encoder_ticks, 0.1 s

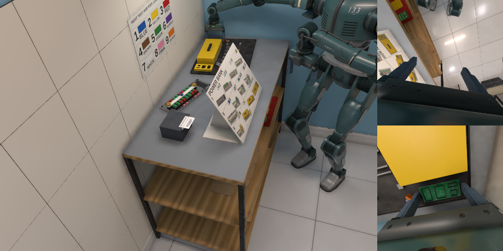R joints 47 80 -75 29 111 -71 84, 256 -776 22, 0 0 -100, 65 -76 0, 100. L joints 87 26 -75 106 91 -104 79, 411 67 223, 0 0 -100, 0 100 0, 110. Torso joints 414. Base. Camera 1351 800 1044, -33 -66 -68, -83 54 -13
2585,2954,1189,2378,3316,1245,3008,100,3033,2347,1198,3251,3081,864,2949,110,414,0,0,2048

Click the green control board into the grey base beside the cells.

2585,2954,1189,2377,3316,1245,3007,87,3033,2347,1198,3251,3081,864,2949,110,414,0,0,2048
